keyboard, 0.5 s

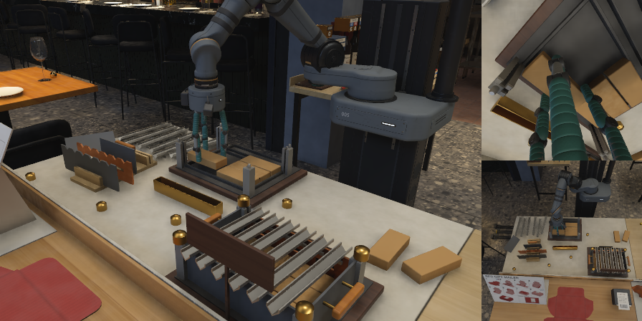R -91 472 1093, 1 100 0, 66 -1 75, 68. Base. Camera 544, 0 41 91, 100 0 0

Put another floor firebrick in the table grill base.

> f22 x8
